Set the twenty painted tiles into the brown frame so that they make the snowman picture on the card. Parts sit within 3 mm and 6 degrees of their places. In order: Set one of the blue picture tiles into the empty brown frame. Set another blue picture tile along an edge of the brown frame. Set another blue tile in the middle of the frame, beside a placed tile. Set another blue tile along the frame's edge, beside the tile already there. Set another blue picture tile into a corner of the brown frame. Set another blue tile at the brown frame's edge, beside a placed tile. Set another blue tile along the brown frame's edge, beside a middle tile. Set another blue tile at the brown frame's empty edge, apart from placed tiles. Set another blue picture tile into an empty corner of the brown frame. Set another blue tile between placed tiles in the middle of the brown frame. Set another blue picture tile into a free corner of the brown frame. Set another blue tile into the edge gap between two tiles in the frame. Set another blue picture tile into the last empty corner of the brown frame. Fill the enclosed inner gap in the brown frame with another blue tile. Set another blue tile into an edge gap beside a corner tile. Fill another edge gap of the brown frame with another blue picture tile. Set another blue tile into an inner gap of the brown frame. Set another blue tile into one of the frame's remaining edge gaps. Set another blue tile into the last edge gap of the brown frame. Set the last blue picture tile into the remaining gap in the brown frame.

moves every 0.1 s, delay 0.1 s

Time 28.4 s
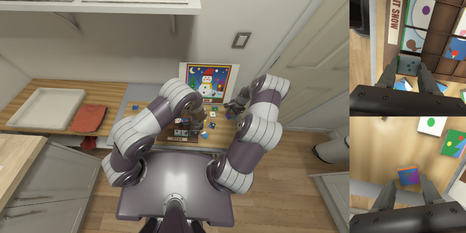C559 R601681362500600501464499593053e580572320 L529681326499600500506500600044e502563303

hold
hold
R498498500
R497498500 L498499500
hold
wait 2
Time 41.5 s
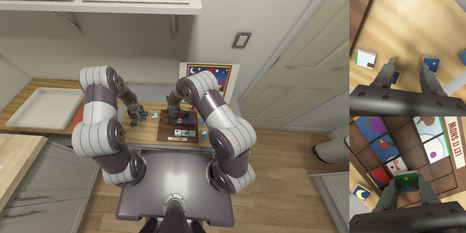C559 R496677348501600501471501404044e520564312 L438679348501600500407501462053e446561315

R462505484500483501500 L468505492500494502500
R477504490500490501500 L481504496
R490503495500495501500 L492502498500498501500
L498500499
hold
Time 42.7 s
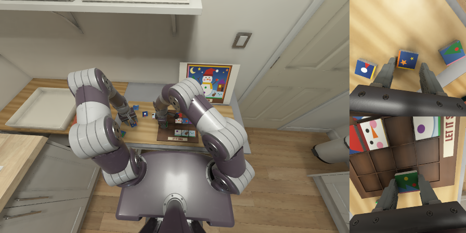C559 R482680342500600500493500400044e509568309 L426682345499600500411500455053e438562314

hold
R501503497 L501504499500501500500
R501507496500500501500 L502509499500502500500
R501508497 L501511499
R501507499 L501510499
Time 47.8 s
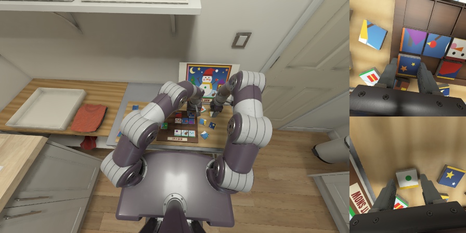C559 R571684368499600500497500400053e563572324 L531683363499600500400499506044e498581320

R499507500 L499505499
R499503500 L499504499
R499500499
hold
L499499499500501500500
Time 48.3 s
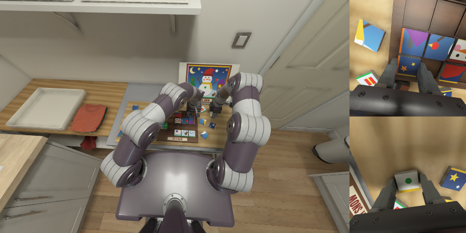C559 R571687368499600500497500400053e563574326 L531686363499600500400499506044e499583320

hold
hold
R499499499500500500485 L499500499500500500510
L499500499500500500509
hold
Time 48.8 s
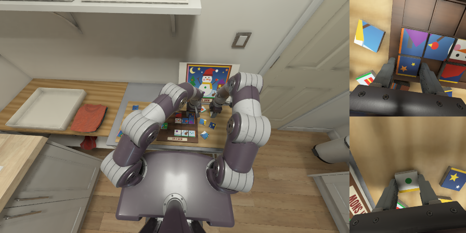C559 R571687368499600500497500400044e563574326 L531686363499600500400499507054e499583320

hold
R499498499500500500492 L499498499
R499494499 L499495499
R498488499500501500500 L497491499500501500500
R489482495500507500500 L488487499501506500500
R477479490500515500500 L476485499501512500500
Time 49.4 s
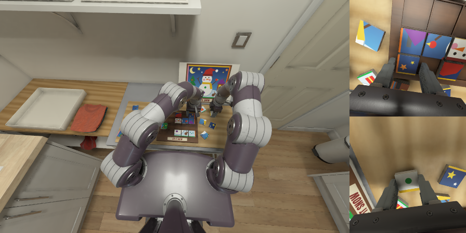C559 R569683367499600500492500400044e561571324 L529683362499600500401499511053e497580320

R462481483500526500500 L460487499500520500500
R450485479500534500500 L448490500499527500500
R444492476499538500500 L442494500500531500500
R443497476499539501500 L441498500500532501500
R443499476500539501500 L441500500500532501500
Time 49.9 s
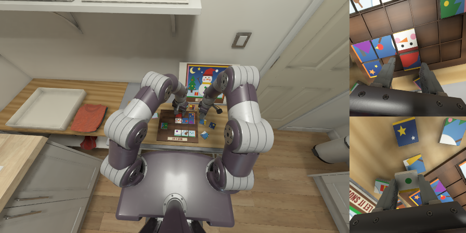C559 R547677357500600500441500419044e549562318 L506678363500600501415500552053e486571320

R443500475500540501500 L440500499500532501500
R443502475499540501500 L441501499500532501500
R444503476499539501500 L442502500500532502500
R450504478500535501500 L447504500500528502500
R457506481500530501500 L455506499500524501500
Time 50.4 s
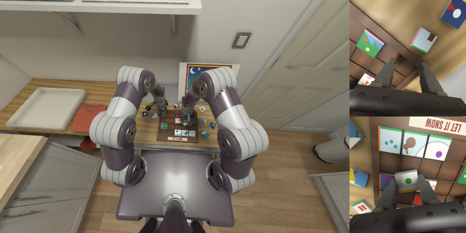C559 R516678345500600500402500481044e531560312 L474679363500600500460500592053e468566322

R472505487500520501500 L471505499500516501500
R486504493500511501500 L485504499500508501500
R495502497 L495502500500503501500
L499500500
hold
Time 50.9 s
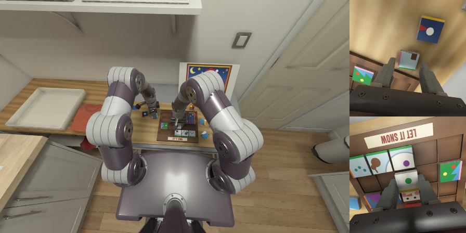C559 R505680340500600500400500507044e522562310 L463682363500600500480500598053e460567323

hold
hold
hold
R502499499 L502499499
hold
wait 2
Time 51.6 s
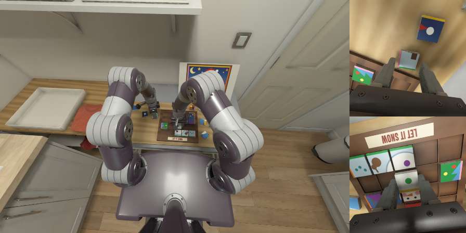C559 R506680340500600500400500507044e522562310 L464682363499600500480500598053e460567323

R500503500 L499505499500501500500
R500507501 L499510499500502500500
R501508501 L500511499501502500500
R501507500 L500510499
R500506499 L500507499
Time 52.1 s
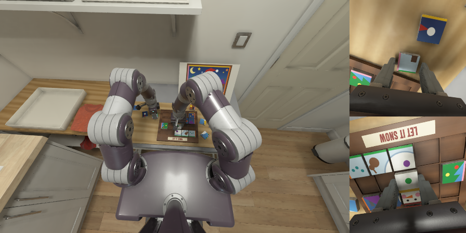C559 R506683340500600500400500507044e522564311 L463685363500600500482500598053e460569325

R500504499 L500504499
hold
hold
hold
R500500499500500500510 L501499499500500500485
R500500499500500500509
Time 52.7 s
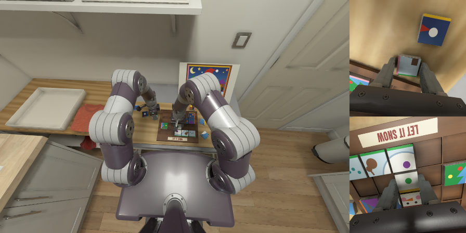C559 R506685341500600500400500507044e521565312 L463688363500600501482499598053e460571326

hold
R501499499
R501497499 L500496500
R501494499 L500491499500500500492
R503490503 L502485496500504500500
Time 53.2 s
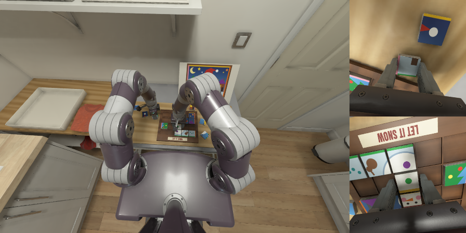C559 R506685341500600500400500507053e521565312 L463687363500600501482499598044e460571325

R507487509500501500500 L505480491500512500500
R513486518500502500500 L509479484500523501500
R520489528500503500500 L513483477500534501500
R524493533500504500500 L515489473499542500500
R525497535500504500500 L515495471499544500500
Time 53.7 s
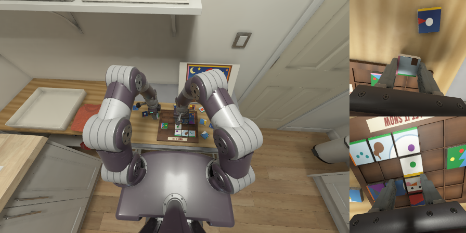C559 R511679349499600500400499509053e527563314 L467678357499600501516499599044e462562319

R525499536501504500500 L515499470499545500500
R525499536501504499500 L516500470499545501500
R525500536501504499500 L516500470499544501500
R525502537501504500500 L515502470499544500500
R524504534501504500500 L514504472499542499500
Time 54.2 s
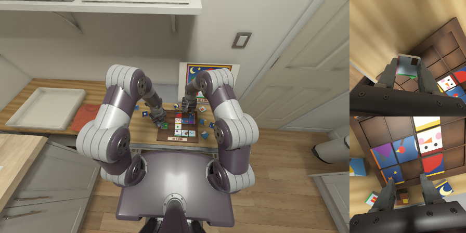C559 R525678369499600500401499517053e535569323 L475677341499600500585501553044e468557311

R521506530501503499500 L513505475500537500500
R515506522501502499500e505512509 L509505481500528500500e507503492
R509504513e505511509 L505504489500517500500
R504503506500501500500e502507504 L502502494499507499500
Re501504502 L501500497
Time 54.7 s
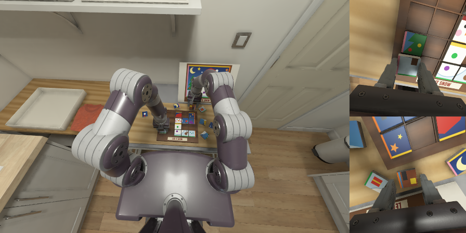C559 R535681383499600500402499522053e541578331 L480680329499600500600501494044e472557306

L500499499500500500500
L500499500
hold
hold
R500499499
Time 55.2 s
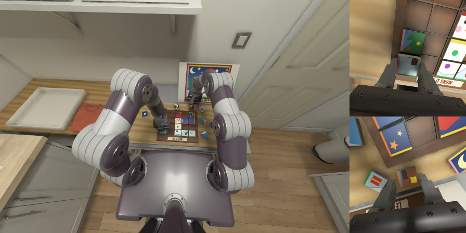C559 R535681384499600500403499523053e541579331 L481680329499600500600501494044e472557306

R500500499 L500500499
R500504499 L500503497
R500509499501499499500 L501507496
R500511499 L501508497
R499510499 L500507499
R500507499 L500506500
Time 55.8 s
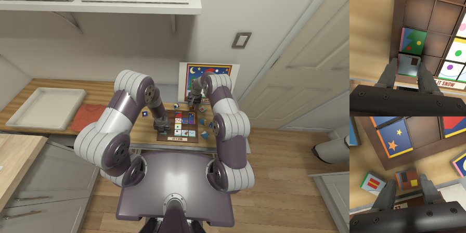C559 R535686384500600500402500522053e541581332 L481683328499600500600501494044e473559308

R500504500 L500505499
hold
hold
R500499499
hold
R500499499500500500485 L500500499500500500510
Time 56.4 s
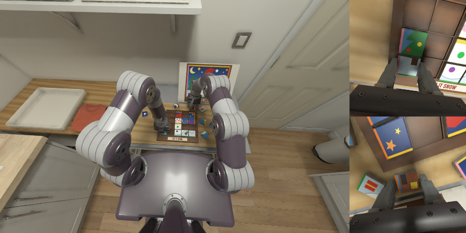C559 R535687384500600500402500522053e541583332 L481685329499600500600501494044e473561309

L500500499500500500509
hold
hold
R500498499500500500492 L500498499
R500494499 L500495499
R500488497 L500492501
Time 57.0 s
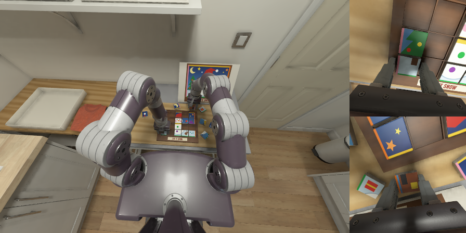C559 R535687384500600500402500522044e541583332 L481685328499600500600501494053e473561309

R499482490500499500500 L504489510500498499500
R498479480500498500500 L510486522500495499500
R497481468500497500500 L516487538500491500500
R496485458499496500500 L521490551500488500500
R495492453499495501500 L524494557500486500500
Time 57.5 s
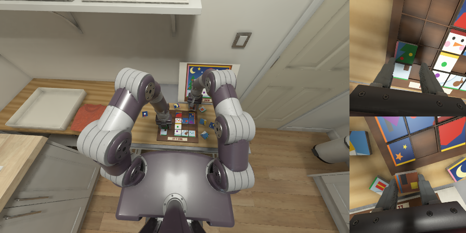C559 R534679376500600501402500519044e541571327 L485679339500600500600500502053e474559310

R495498452499495501500 L525498558501486500500
R495501451499496500500 L525501559501486500500
R495502452499496500500 L525503557501487500500
R495504456499496500500 L522505552501488499500
R496506462499496500500 L519506544501489499500
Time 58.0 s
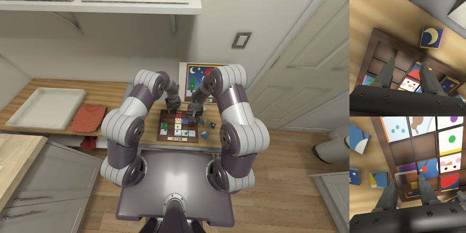C559 R531678350500600501401499511044e538559315 L498679371499600499596501527053e480573325

R497505475 L512505529501493500500
R498504486499499500500 L506504515501497500500
L502502505
L500500501501499499500
R500499499 L500499499
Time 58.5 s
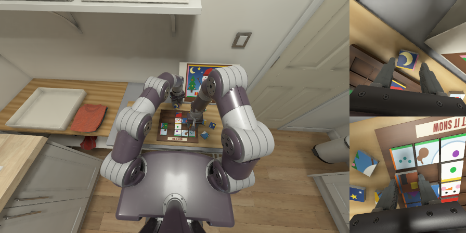C559 R530680339500600500400500507044e537558312 L504682385500600499593501538053e483585332

hold
R500500499 L500500499501501500500
R500503499500499500500 L499505499501504501500
R500506500 L499510498500507501500
R500507500 L499512498500506500500
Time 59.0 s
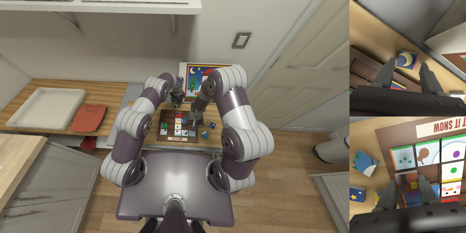C559 R530681339500600500400500506044e537559313 L504683385500600500593500536053e483586332

R500507499 L499510499
R499506499 L500507499
R499504499 L500504499
R500502499
hold
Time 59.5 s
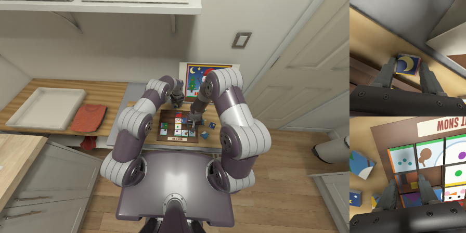C559 R530685339500600500400500506044e536562315 L504688385500600500595500531053e483589333

hold
R500500499500500500510 L500500499500500500485
R500500499500500500509
hold
hold
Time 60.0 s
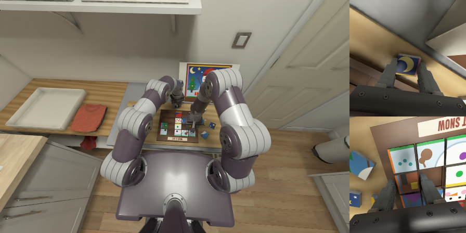C559 R530685339500600500400500506053e536562315 L504688385500600500595500531044e483589333

R499497500 L500496499
R499493500 L499490499500500500492
R501489500500498500500 L498484498500495500500
R504486501500494500500 L496479496500486500500
R507487502500489500500 L493478492500475500500
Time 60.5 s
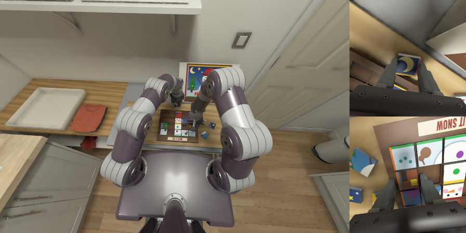C559 R531681340500600500400500502053e537559313 L503682384500600500591500541044e482584331

R510489504500483500500 L490482489500463500500
R512492506500479500500 L488489488500454500500
R512496507500478500500 L486495487499451500500
R512499507500478499500 L486498487499451500500
R512500507500478499500 L487499487499451500500
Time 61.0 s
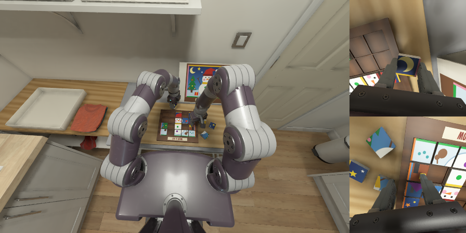C559 R537678343499600500405499469053e541557312 L497677379500600500540500592044e479576328

R513500507501478500500 L487499487500450500500
R513499506501478500500 L487499487500451500500
R512499506500478499500 L487499487500451500500
R512499507500478499500 L486499487499451500500
R513500507500479500500 L486500487499451499500
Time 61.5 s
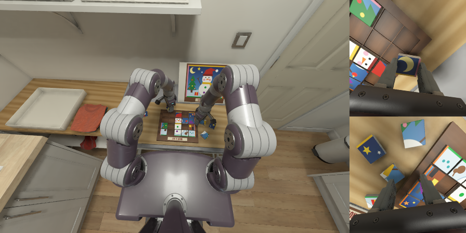C559 R544678347500600500427500432053e545558314 L490677372500600500449499586044e475571325

R513502507501479500500 L487502487500450500500
R512504506501479499500 L488503488500454500500
R510505505500481499500 L489505489500459500500
R507505504500486500500 L492505492500469500500
R504504502500493500500 L495504495499482500500
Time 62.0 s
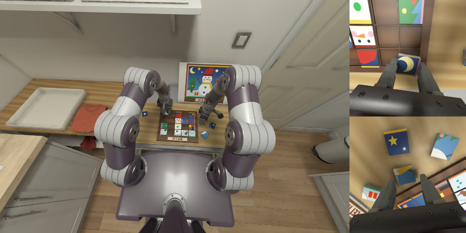C559 R550681351499600500459500409053e550562318 L484679366500600500401500514044e472568323

R502502500501497500500 L497502497499492500500
L499500498500497500500
hold
hold
hold
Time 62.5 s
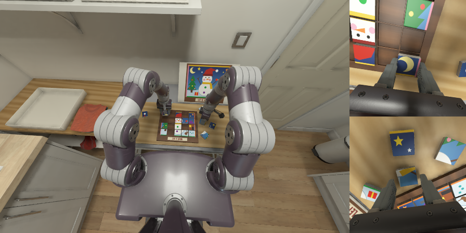C559 R551681351499600501462501408053e551562318 L483680365500600500400500506044e471568323

hold
hold
R499499499
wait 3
R501505499499499499500 L499503500
R501510499499498499500 L499507500
R501510499 L499508500
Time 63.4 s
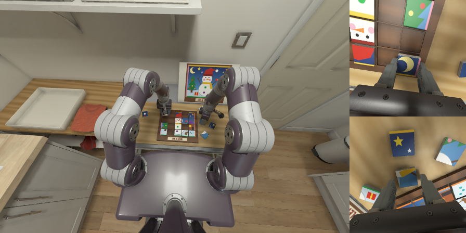C559 R551684351500600500463500407053e550564319 L483682365500600499400500506044e471570324

R500509499 L500507500
R500506499 L500506499
R500503499 L500504499
R500501499 L500502499
hold
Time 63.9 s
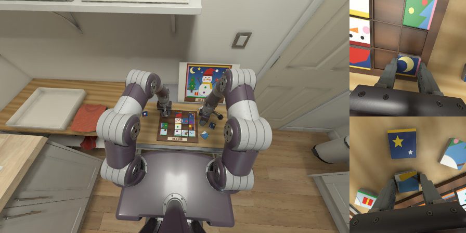C559 R551687351500600500463500407053e551566321 L483685365500600500400500506044e472572325

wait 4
L499499499
hold
L499499499
hold
hold
R499499499500500500485 L499499499500500500510
L499499499500500500509
hold
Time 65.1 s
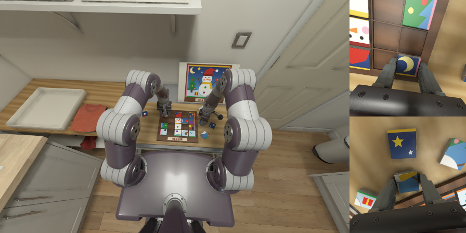C559 R551687351500600500463500407044e550567321 L483685365500600499400500506054e471572325

hold
R500496500 L500497499
R500491499501500500492 L500494499
R498486498501505500500 L495490497
R494481497500514500500 L487487492501501500500
